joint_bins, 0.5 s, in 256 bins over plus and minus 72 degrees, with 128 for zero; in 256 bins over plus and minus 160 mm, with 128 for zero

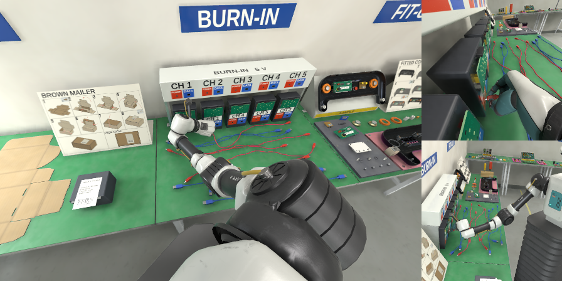R joints 30 16 51 -38 -87 153, 478 -545 48, 37 -51 -77, -81 -59 0, 0, tips 8 40 122, 16 58 126, 7 45 63, -10 43 56, -22 42 51. Torso joints 370. Base. Head -49 49. Camera 51 -60 688, 42 -50 -76, -75 -66 2

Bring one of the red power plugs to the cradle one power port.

118 129 144 129 129 120 0 122 114 134 124 148 138 128 128 128 128 128 128 128 128 128 128 128 128 128 128 128
